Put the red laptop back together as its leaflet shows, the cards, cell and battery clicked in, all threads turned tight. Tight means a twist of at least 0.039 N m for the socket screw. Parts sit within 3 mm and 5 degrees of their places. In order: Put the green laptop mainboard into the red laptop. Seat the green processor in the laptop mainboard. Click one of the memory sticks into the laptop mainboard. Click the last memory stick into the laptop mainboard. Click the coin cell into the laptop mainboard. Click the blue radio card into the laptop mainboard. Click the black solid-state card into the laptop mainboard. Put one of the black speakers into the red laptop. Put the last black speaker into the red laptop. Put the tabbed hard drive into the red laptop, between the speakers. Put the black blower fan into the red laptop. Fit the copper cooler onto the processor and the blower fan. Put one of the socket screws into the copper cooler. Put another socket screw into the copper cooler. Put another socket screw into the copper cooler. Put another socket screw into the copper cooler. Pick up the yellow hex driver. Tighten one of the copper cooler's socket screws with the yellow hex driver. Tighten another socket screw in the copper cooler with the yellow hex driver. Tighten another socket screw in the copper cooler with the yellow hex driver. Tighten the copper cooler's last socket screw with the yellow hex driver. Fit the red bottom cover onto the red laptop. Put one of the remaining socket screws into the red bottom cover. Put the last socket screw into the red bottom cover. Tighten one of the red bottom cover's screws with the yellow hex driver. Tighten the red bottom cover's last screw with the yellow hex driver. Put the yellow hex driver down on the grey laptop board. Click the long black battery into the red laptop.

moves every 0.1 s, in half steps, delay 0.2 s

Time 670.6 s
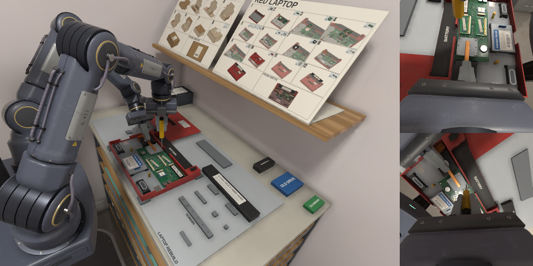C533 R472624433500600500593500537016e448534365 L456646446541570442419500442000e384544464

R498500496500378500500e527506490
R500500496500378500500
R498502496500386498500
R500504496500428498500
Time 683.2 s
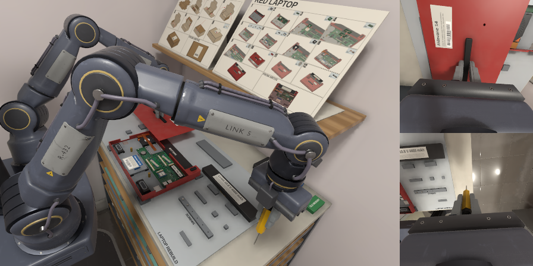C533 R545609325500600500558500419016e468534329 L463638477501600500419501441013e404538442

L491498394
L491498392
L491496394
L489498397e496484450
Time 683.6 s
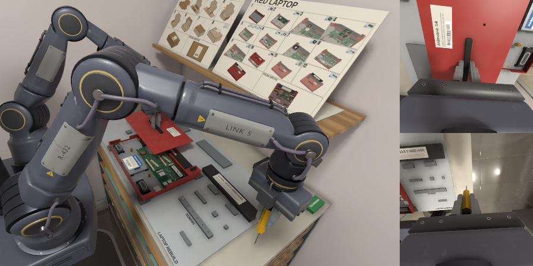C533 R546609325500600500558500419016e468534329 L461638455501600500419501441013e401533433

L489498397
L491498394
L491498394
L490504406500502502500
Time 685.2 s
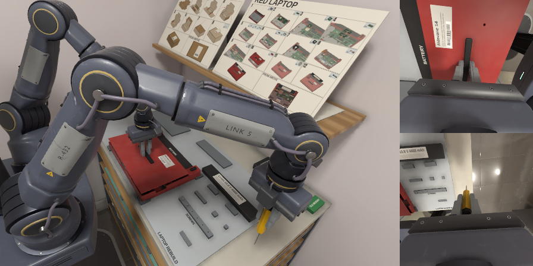C533 R546609325500600500558500419016e468534329 L459642417500600500419500442013e402530415

hold
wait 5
L496506500
L494512501498498498500
L494514501
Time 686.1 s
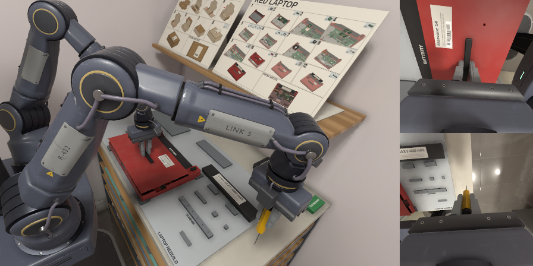C533 R546609325500600500558500419016e468534329 L459643417500600500419500442013e402530415

L496510502
L498506500
L500500498
L502500496
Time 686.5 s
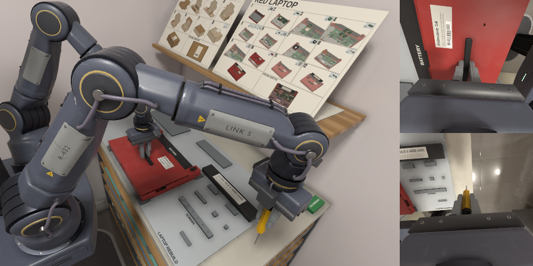C533 R546609325500600500558500419016e468534329 L458645417500600500419500441013e403530416

L502500496
hold
hold
L498498498
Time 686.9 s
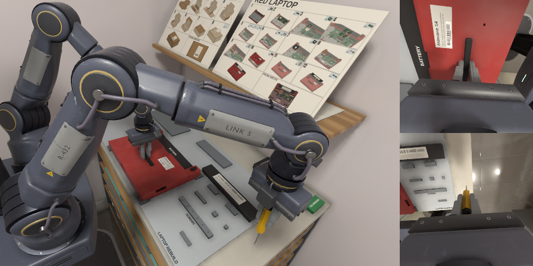C533 R546609325500600500558500419016e468534329 L459645417500600500419500441013e404531415

L498498502
L500500504
L502500504
L502500504
hold
L500500502
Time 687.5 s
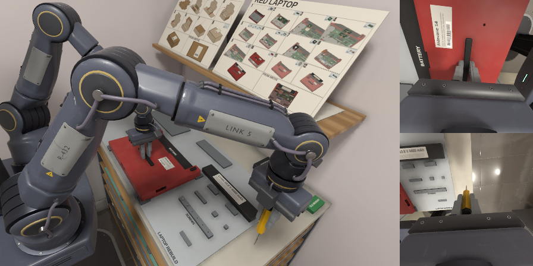C533 R545609325500600500558500419016e468534329 L459646417500600499419500441013e404531416

L498500500
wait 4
L498498500500500500510
L498498500500500500506
hold
hold
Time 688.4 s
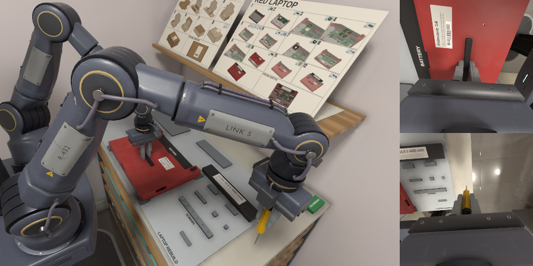C533 R546609325500600500558500419016e468534329 L459646417500600500419500441013e404531416

hold
hold
hold
hold
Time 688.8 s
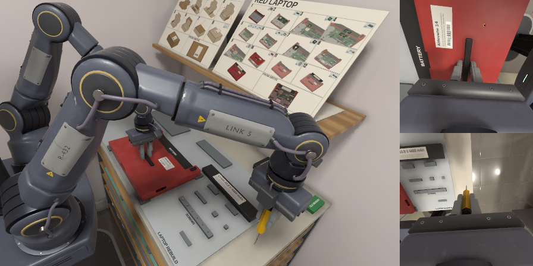C533 R546609325500600500558500419016e468534329 L459646417500600500419500441019e404531416

L503482492500492500500
L514466481500480500500
L533472461500458500497
L549490442500440500500e531520435
L560500429500430500500e541530420
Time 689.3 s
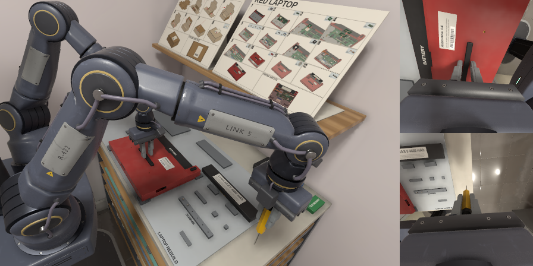C533 R545609325500600500558500419016e468534329 L463641413500600500429500430019e404530412

L564498426500426500500
L562498427500426500500
L560500429500426500500
L560500429500426498500
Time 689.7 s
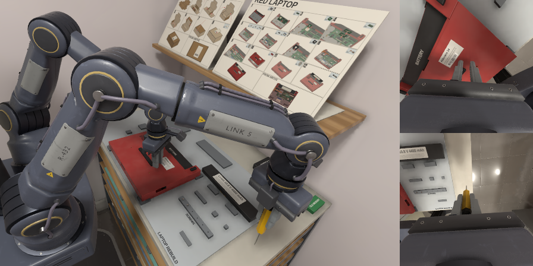C533 R546609325500600500558500419016e468534329 L476641398500600500473500404016e412537396

L562498429500426498500
L560498431500428498500
L560502431500428500500
L551516440500438500500
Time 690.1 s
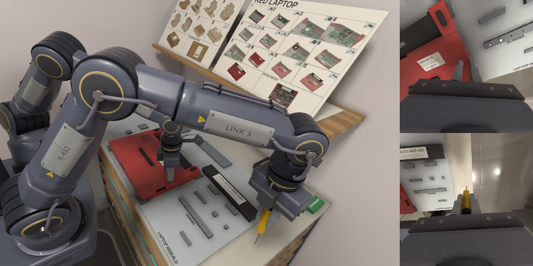C533 R546609325500600500558500419016e468534329 L490641383500600501525501403016e419547383

L540530452500452498500
L522534474498472498500
L507532491498488498500
L500518500
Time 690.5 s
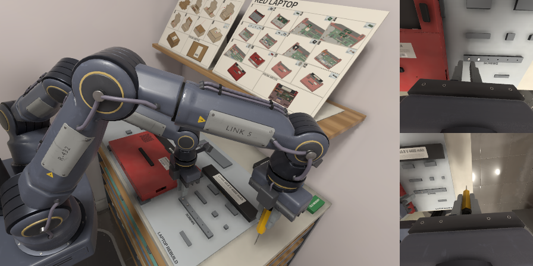C533 R546609325500600500558500419016e468534329 L499646373499600501557501418016e426559377

hold
hold
hold
hold
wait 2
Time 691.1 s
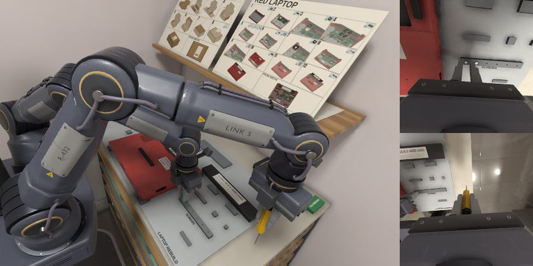C533 R546609325500600500558500419016e468534329 L499649373500600500558500419016e426560377

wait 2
L496506500
L496514502
L496516502e505514492
L496512502e503512492
L496506500e504508496
Le504504500
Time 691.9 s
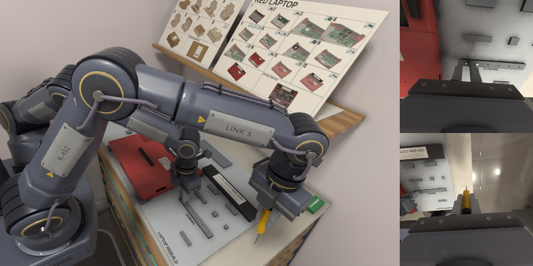C533 R546609325500600500558500419016e468535329 L499652373500600500558500418016e427561375

L498500500500500500484
hold
hold
hold
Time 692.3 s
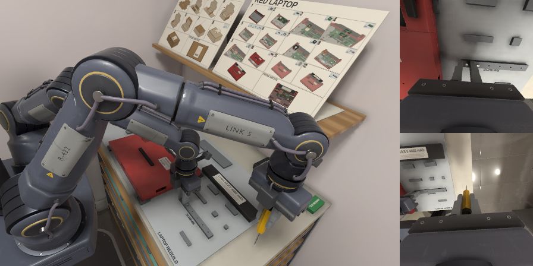C533 R546609325500600500558500419016e468534329 L499652373500600500558500419014e427562375

hold
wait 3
L498474500
L494452502
L479440514
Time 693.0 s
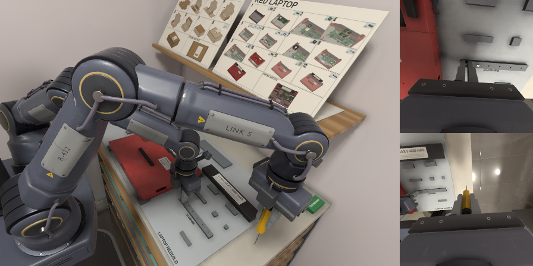C533 R546609325500600500558500419016e468535329 L499652373500600500558500419005e427561376

L458448528
L434464546
L415484559
L405496566
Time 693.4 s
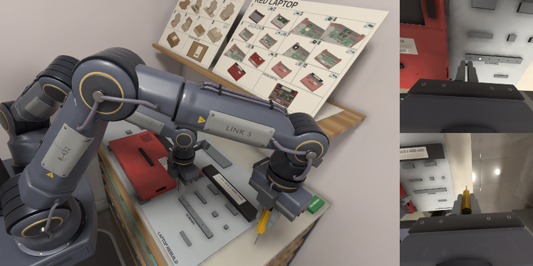C533 R546609325500600500558500419016e468534329 L493641377500600500558500419005e419550378

L409500564
L416500557e455456518
L426502550
L449510534
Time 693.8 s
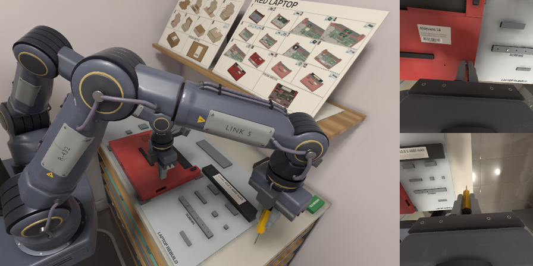C533 R545609325500600500558500419016e468534329 L475641390500600500558500419005e408538383

L473518518
L491514507
hold
hold
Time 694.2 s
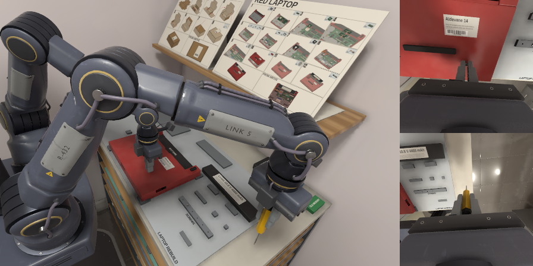C533 R546609325500600500558500419016e468534330 L466643396500600500558500418005e406536385

hold
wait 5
L500502500
L500504502502498498500
L500506502
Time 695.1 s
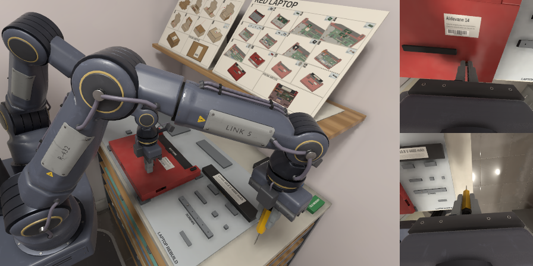C533 R546609325500600500558500419016e468534329 L466644396500600500558500419005e406536385

L498506500
hold
L498502500
hold
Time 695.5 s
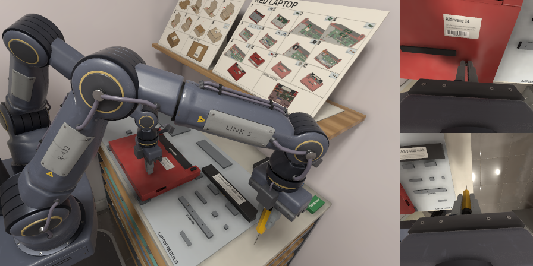C533 R546609325500600500558500419016e468534329 L466645396500600501559500419005e407536384

L498500502
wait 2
L498500500
L498502500500500500510
hold
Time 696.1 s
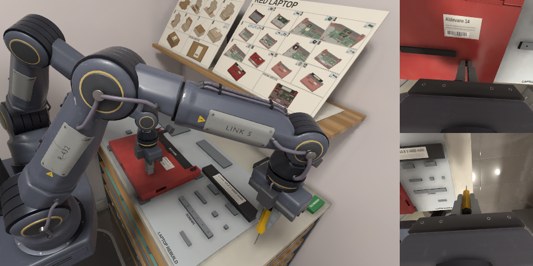C533 R546609325500600500558500419016e468534329 L466645396500600501559500419005e407537384

hold
hold
hold
hold
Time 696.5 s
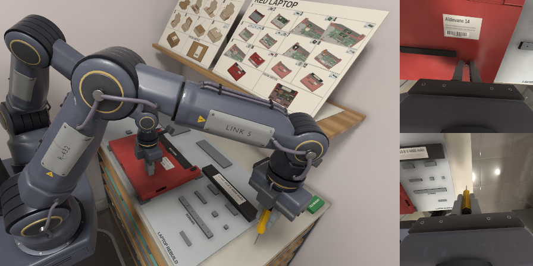C533 R546609325500600500558500419016e468534329 L467646396500600501559500419015e407537384

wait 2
L505480494
L517466485500500500503
L543472464
L566490446
L581498433
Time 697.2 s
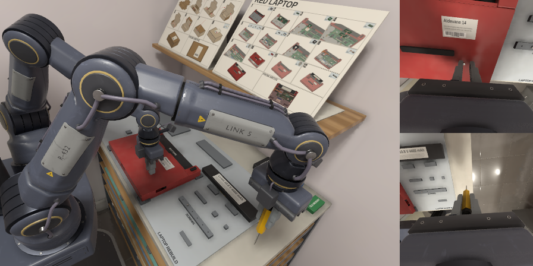C533 R545609325500600500558500419016e468534329 L469642394500600501559500419016e407537383

L583500433
L585500431e554566473
L583500433e554572477
L579508435e557578483
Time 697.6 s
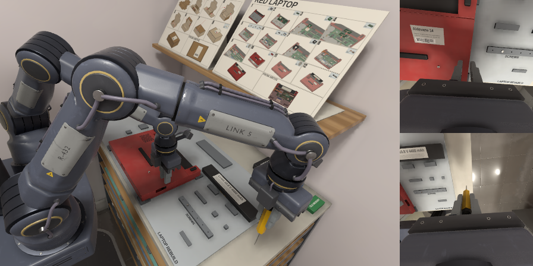C533 R546609325500600500558500419016e468534329 L487641380500600501559501419018e418549377

L566518446498500498500e551574492
L539536467e538558495
L513546489e522536496
L500542500e510520495
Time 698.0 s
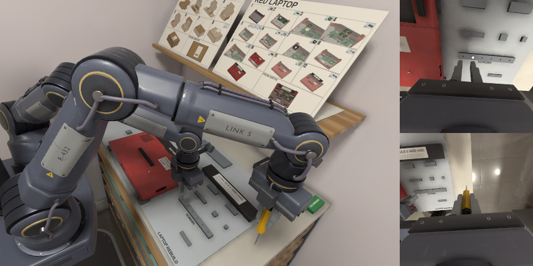C533 R546609325500600500558500419016e468534329 L502644368500600501559501419018e428564375

L496530500
L498514500
hold
hold
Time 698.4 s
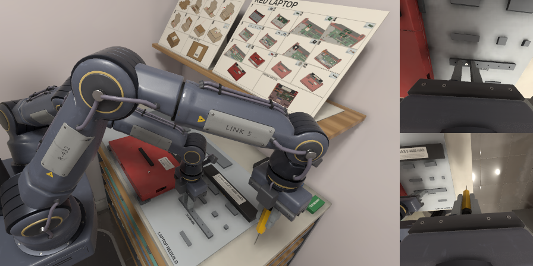C533 R546609325500600500558500419016e468534329 L503652367500600500559500419018e429566374

L498498500500500500482
hold
hold
L496498502
hold
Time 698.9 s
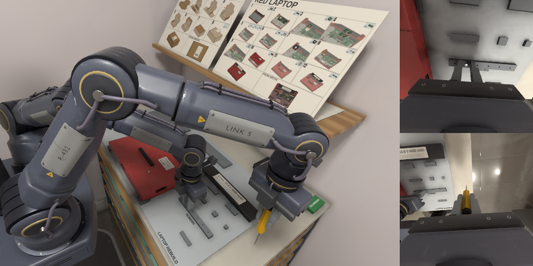C533 R546609325500600500558500419016e468534329 L503652367500600500559500419011e429567374

hold
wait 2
L498476500
L494452502
L481438518
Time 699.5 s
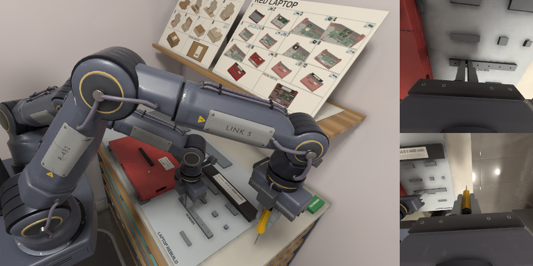C533 R546609325500600500558500419016e468534329 L503652368500600500559500419005e429566374

L463446537
L443466557
L428486574
L418498581
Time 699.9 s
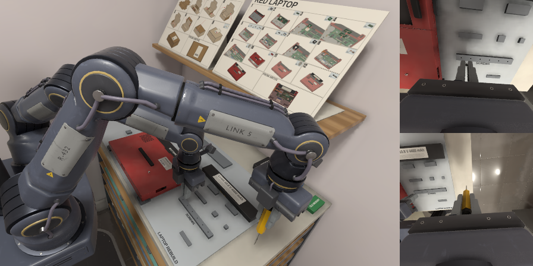C533 R546609325500600500558500419016e468534330 L498641372500600500559500419005e423554377

L418500581e456446526
L421498583e458452528
L419498583e461454533
L419498585e461456539
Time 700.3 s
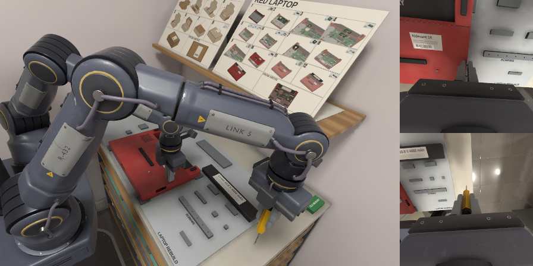C533 R546609325500600500558500419016e468534329 L482641389500600500559500419005e413542383

L419500583e463460541
L420498581e464464545
L419498583e462466547
L417498585e462470549
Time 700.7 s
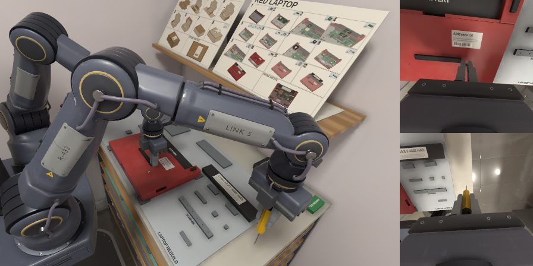C533 R546609325500600500558500419016e468534329 L466641406500600500559500419005e404533392

L419498583e462474547
L426500576
L437502563
L457510542
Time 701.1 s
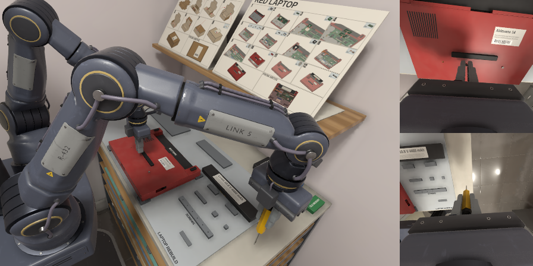C533 R546609325500600500558500419016e468534329 L449641423500600500559500419005e396527402

L476518522
L491514507
hold
hold
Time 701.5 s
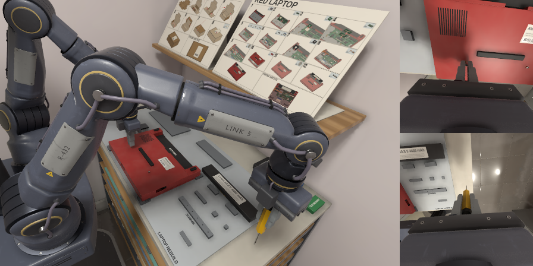C533 R546609325500600500558500419016e468534329 L441643430500600500559500419005e395526406

hold
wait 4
L498502500500502500500
L498506500
L498506502
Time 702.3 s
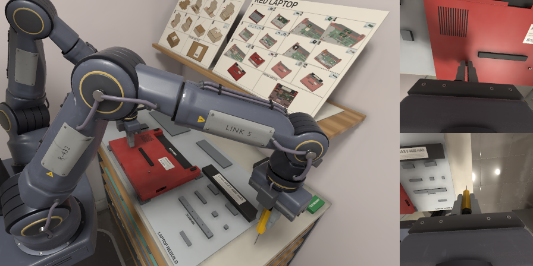C533 R546609325500600500558500419016e468534329 L441644430500600500558500419005e395526406

L498506502
L498504500
hold
L498502500
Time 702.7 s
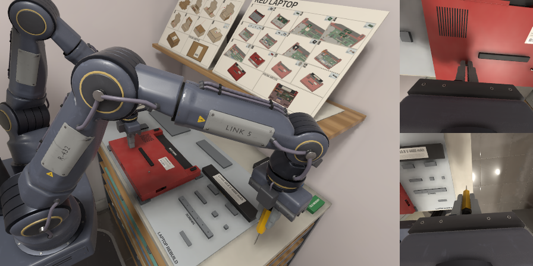C533 R546609325500600500558500419016e468534329 L442645430500600500558500418005e397527406

L498500500
hold
hold
L498500500
L498502500500500500510
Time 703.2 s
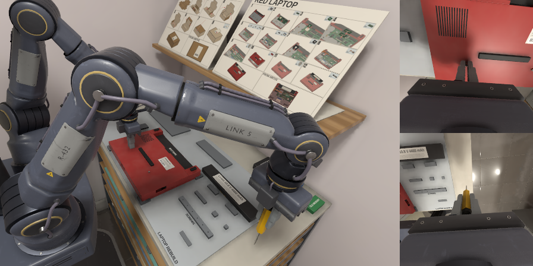C533 R546609325500600500558500419016e468534329 L441645430500600500558500418005e397527406

hold
hold
hold
hold
hold
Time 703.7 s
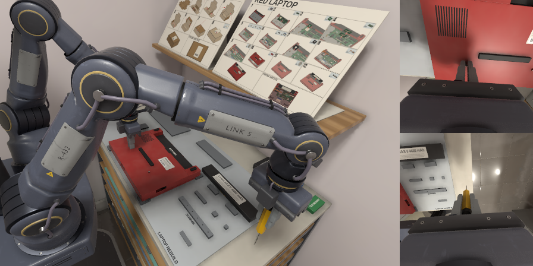C533 R546609325500600500558500419016e468534329 L442646430500600500558500418015e397527406

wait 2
R479498518500484500500 L495478506
R461500537500468500500 L489458517
R439500561500450500500 L478456546
R424500575500438500500 L466472577
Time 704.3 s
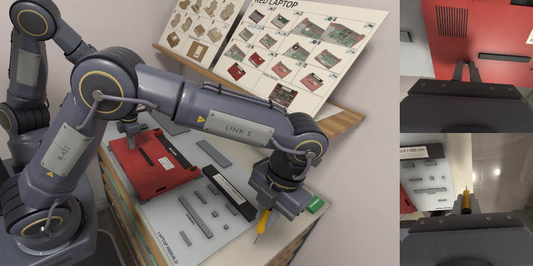C533 R545609326500600500561500421016e467534329 L441644431499600500558501419015e396527406

R417502585500430500500 L458482598
R417502583500430500500 L455488604e484498550
R417504583500428500500 L455488606e488500549
R415502583500428500500 L455488608e490502549
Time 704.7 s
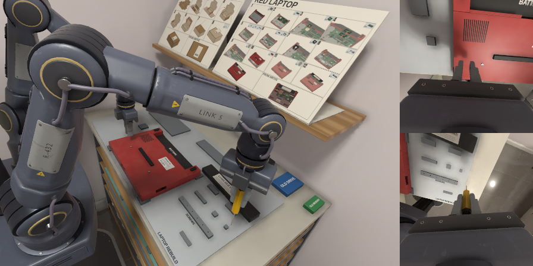C533 R528610343500600500591500458016e454527324 L434637447500600500558500418015e388524416

R417502583500430500500 L455488604e492506549
R418502581500430500500 L456490602e494508547
R418504581500430500500 L460490596e498510544
R416502581500430500500 L463490585e501510538
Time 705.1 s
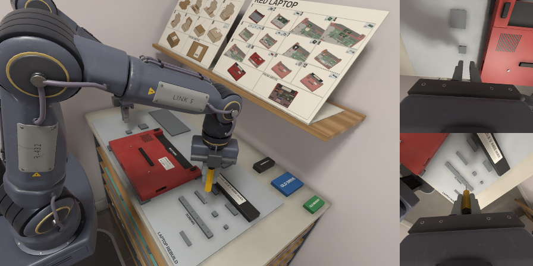C533 R511611360500600500600500508016e448524321 L425635469500600500558500418015e385525427

R418502579500432500500 L475492558
R416504581500430502500 L483494538
R416504581500430502500 L491498517
R418504581500430500500 L497498506
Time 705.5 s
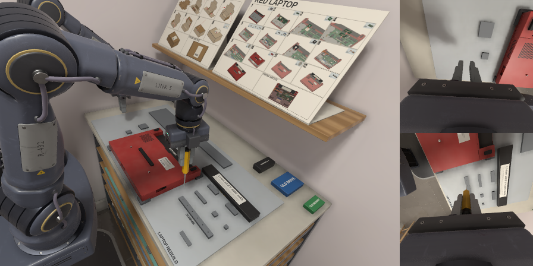C533 R494611377501600500583500556016e446524322 L418634485500600500558500418015e385526433

R416504581500430500500e495498541
R418504581500430500500
R417502583502430502500
R418502581502430502500
